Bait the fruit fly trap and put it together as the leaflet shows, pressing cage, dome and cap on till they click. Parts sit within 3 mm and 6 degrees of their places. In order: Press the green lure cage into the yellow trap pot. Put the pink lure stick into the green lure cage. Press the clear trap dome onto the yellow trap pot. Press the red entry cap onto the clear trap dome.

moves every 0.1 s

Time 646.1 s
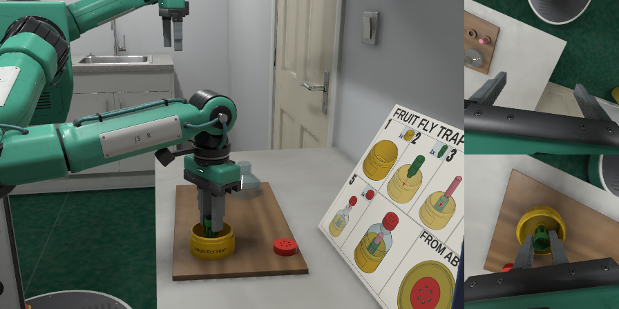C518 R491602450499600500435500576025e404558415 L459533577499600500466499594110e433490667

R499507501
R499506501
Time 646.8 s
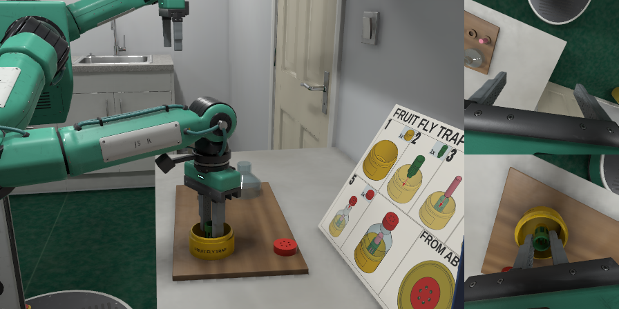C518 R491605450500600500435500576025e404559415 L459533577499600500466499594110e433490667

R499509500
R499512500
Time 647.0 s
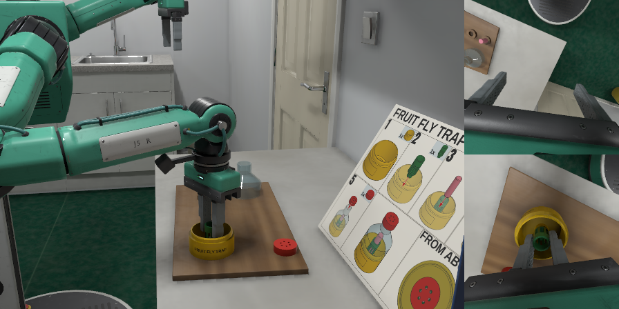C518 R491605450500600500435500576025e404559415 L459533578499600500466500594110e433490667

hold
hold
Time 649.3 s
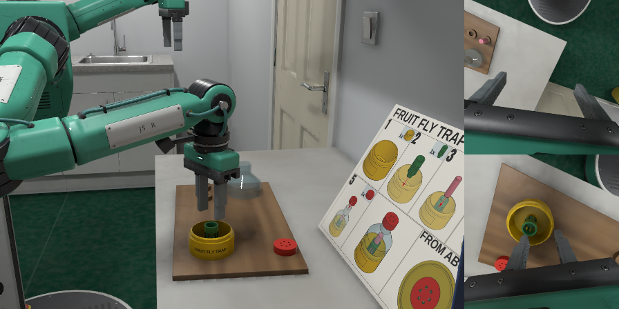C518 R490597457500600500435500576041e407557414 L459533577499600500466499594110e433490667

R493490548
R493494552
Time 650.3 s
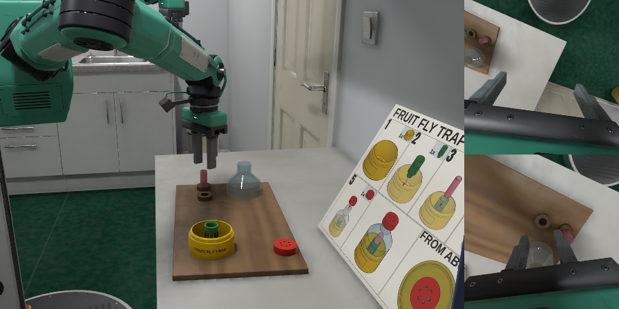C518 R484592510500600499436501577041e449504429 L459533577499600500466499594110e433489667

R493499546
R494502535
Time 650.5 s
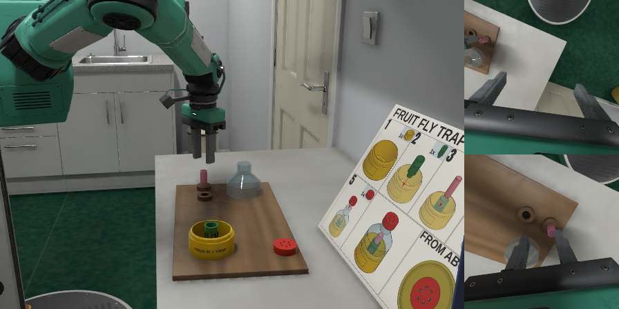C518 R483592519500600499435501576041e457497438 L459533577499600500466499594110e433489667

R496504522
R498503511501500500500
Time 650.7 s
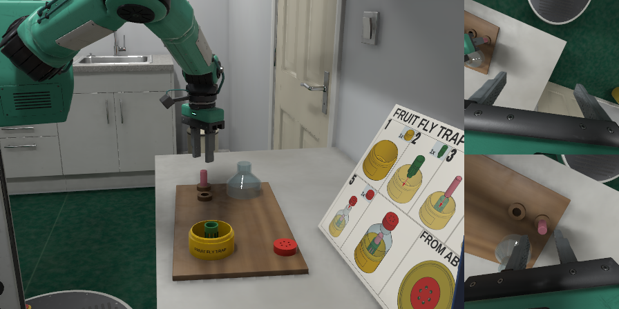C518 R482594523500600499435501576041e461495443 L459533577499600500466499594110e433489667

hold
hold
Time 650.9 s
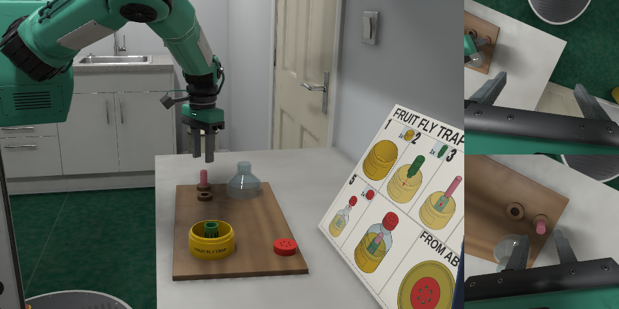C518 R482594523500600500435500576041e462495444 L459533577499600500466499594110e433489666

hold
R499506500
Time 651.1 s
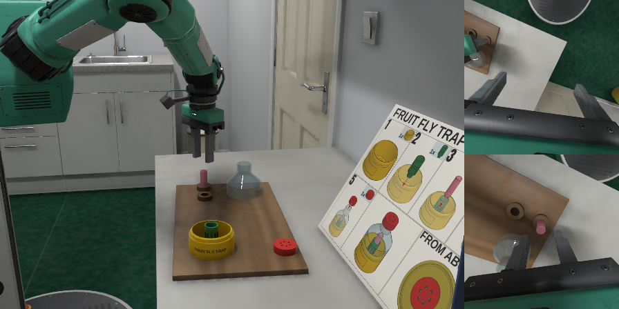C518 R482594523500600500435500576041e462495444 L459533577499600500466499594110e433489667

R499513500
R499518500
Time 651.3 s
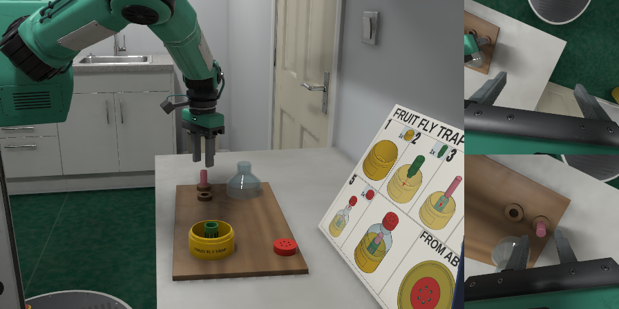C518 R483597523500600500435500576041e463496445 L459533577499600500466499594110e433489667

R499520500
R499517500e509499511
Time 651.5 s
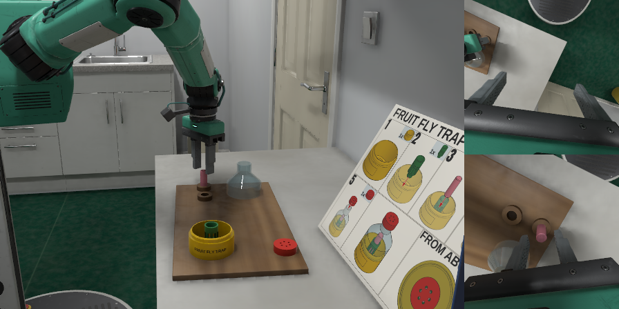C518 R483602523500600500435500576041e465497447 L459533577499600500466499594110e433489667

R499511500e507495512
R499504501e504496507
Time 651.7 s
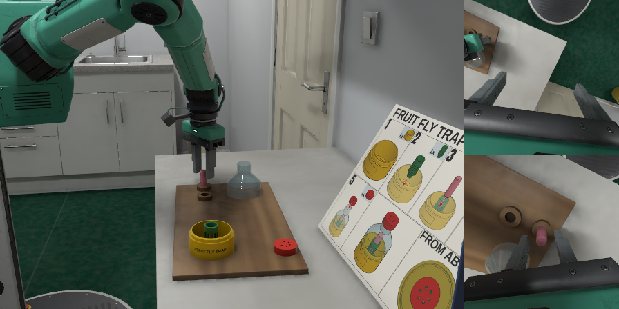C518 R483604523500600500435500576041e467496449 L459533577499600500466499594110e433489667

Re502499503
hold
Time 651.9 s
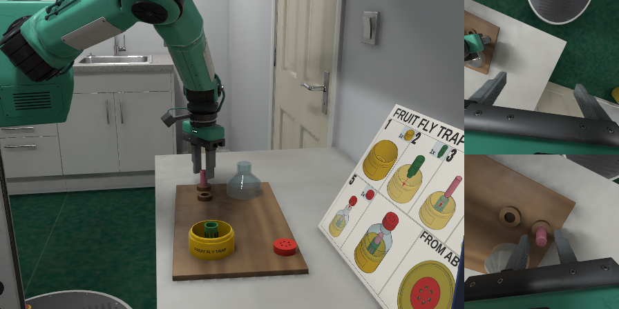C518 R483604523500600500435500576041e467495449 L459533577499600500466499594110e433490667

R499499500500500500460
hold
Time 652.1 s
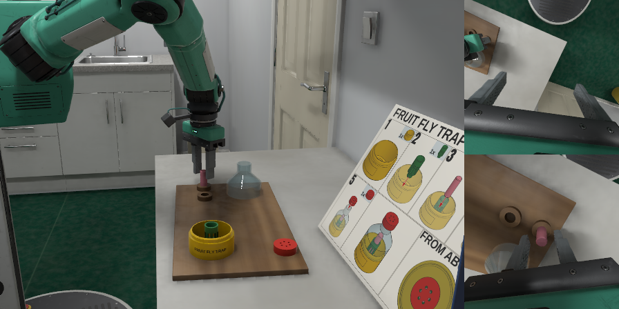C518 R483604523500600500435500576029e467495449 L459533577499600500466499594110e433490667

hold
hold
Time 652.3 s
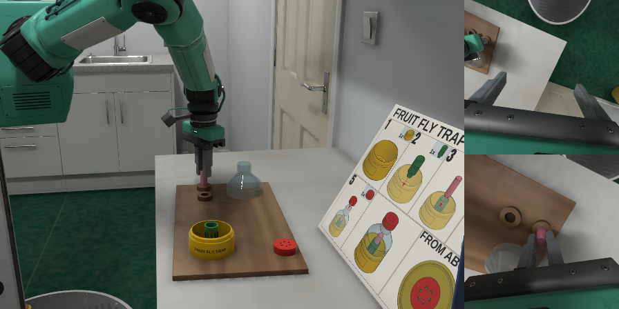C518 R483604523500600500435500576016e467495449 L459533577499600500466499594110e433490667

hold
hold
R498491500
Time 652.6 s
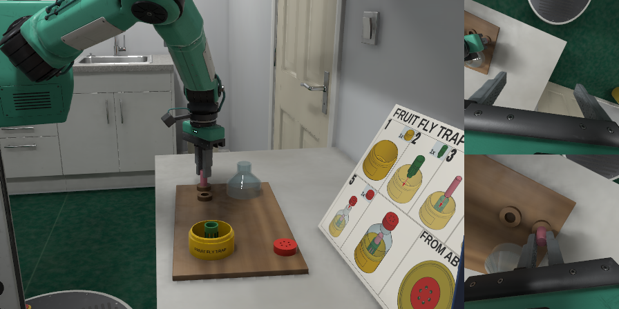C518 R483604523500600500435500576016e467495449 L459533577499600500466499594110e433490667

R499482498
R501477486
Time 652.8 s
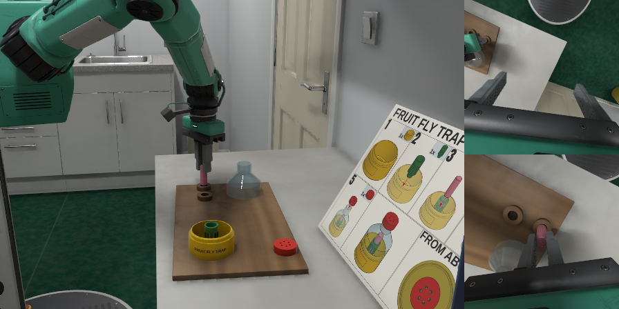C518 R483600522500600500435500576016e465494448 L459533577499600500466499594110e433490667

R503478472
R503482459
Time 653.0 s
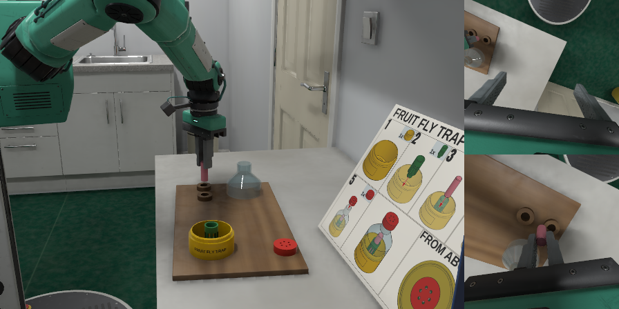C518 R484595515500600501435500576016e458495440 L459533577499600500466500594110e433490667

R504486452
R504490451
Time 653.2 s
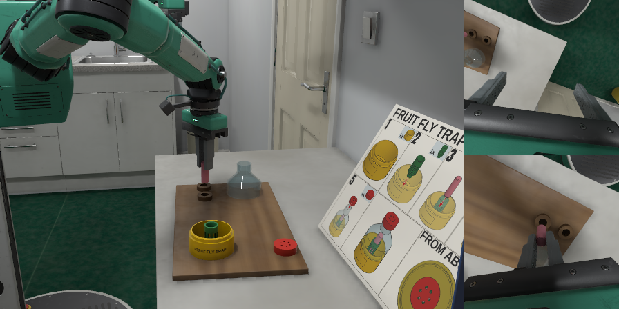C518 R485593505500600501435499576016e448501430 L459533577499600500466499594110e433490666

R505491453
R504491458
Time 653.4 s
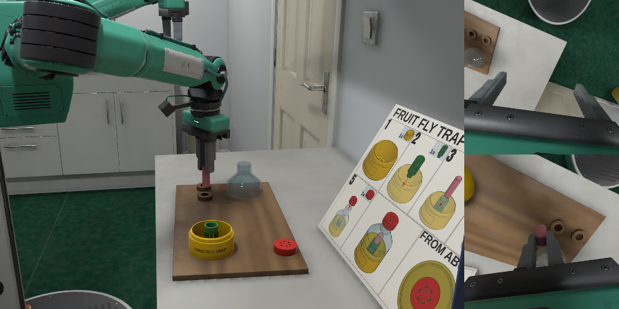C518 R486591495500600501435499576016e438513420 L459533577499600500466500594110e433490667

R503492465e463593481
R502494467498501500500e472573494
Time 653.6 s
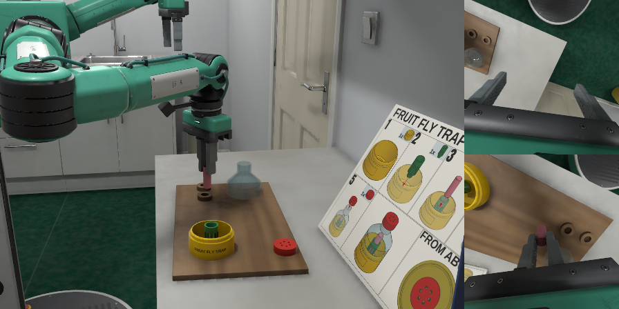C518 R486590489500600502435498576016e429535416 L459533577499600500466499594110e433490667

R502493461e472552498
R502491454e470542499
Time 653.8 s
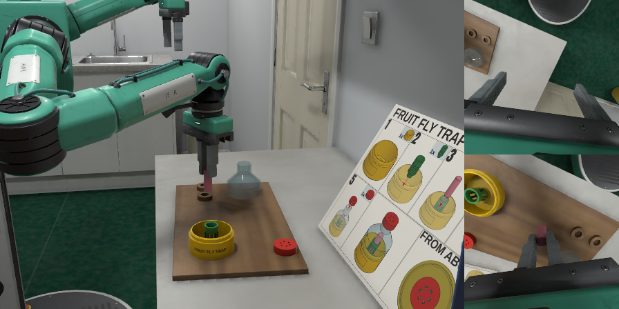C518 R487588481500600501435499576016e423548416 L459533577499600500466499594110e433490667

R502490449e471523497
R503490446e473505494
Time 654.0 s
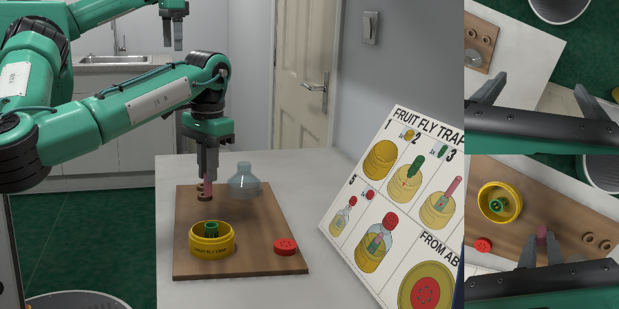C518 R488586470500600501435499576016e416554416 L459533577499600500466500594110e433490667

R504492448e477495493
R505495451e482495495
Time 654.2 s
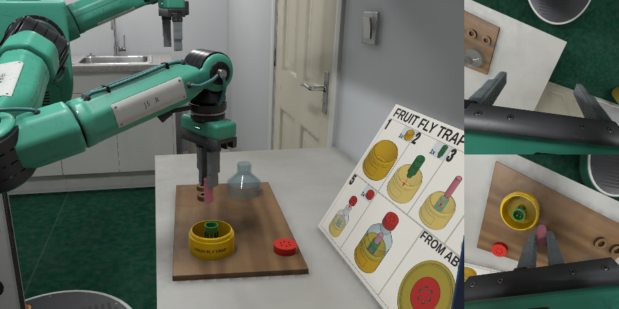C518 R489585459500600501435499576016e411554414 L459533577499600500466499594110e433490667

R504500461e487499497
R502505474
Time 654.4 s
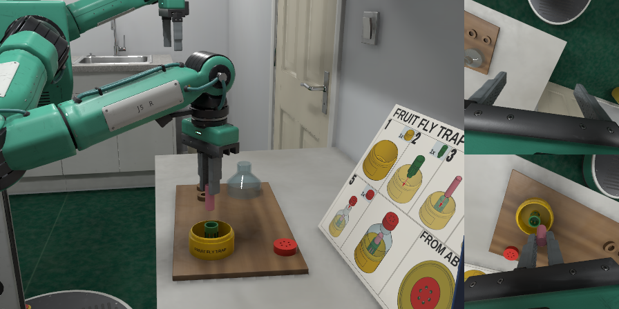C518 R490586452500600501435499576016e408554414 L459533577499600500466499594110e433490667

R500506487
R499503495
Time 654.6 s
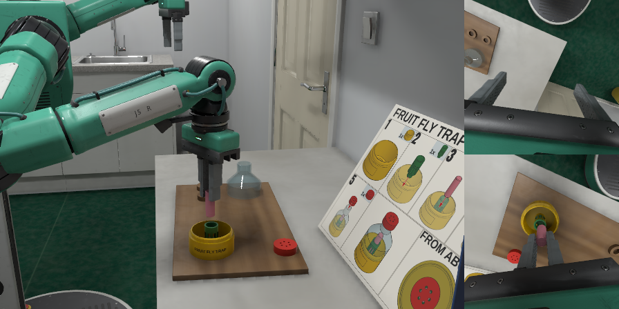C518 R490587450500600501435499576016e406555414 L459533577499600500466499594110e433490667

hold
R499498500
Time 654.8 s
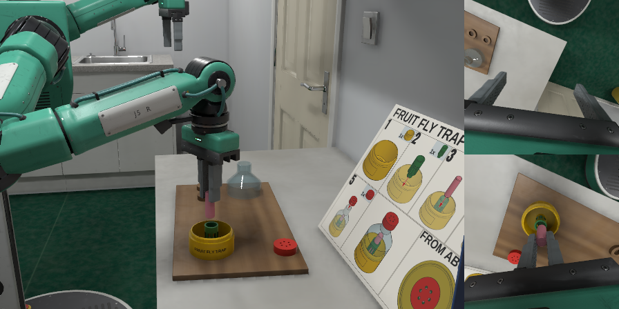C518 R490588450500600500435500576016e406555414 L459533577499600500466499594110e433490667

hold
hold
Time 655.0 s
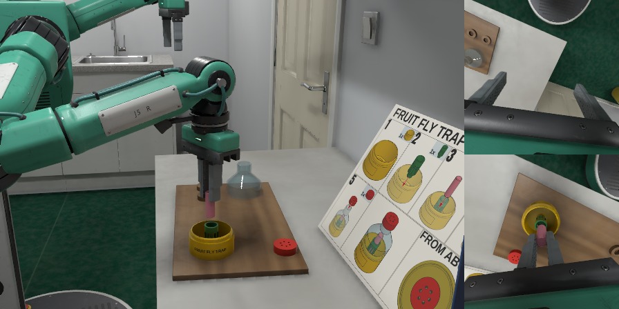C518 R490587450500600500435500576016e406555414 L459533577499600500466499594110e433490667

R500505500
R500512500500500499500
